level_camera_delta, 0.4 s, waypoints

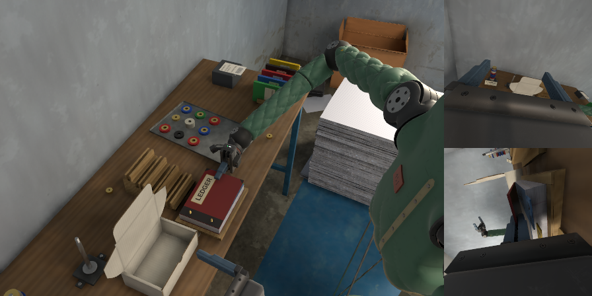R -24 1054 949, -42 10 -90, 4 100 9, 3. L -68 609 309, -85 7 53, 52 -12 85, 110. Base. Camera 1116, -1 69 72, 100 1 0

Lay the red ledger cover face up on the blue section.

R500498500501500500515 L500500500 B500500500
